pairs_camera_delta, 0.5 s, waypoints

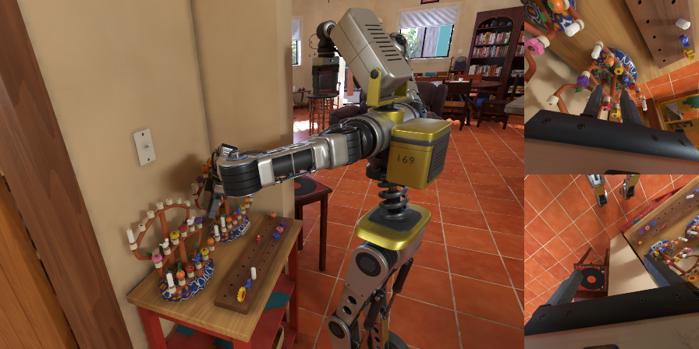R 247 -329 1099, 6 92 38, -72 30 -62, 110. L -172 126 953, -29 92 26, 31 35 -89, 31. Base. Camera 1456, -6 -92 -38

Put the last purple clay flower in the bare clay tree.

R: position x=+0 y=+0 z=+0 | L: position x=+158 y=+6 z=+131 rotation rx=+1.6 ry=+7.3 rz=-1.9 | base forward=+0 left=+0 turn_left=+0.0
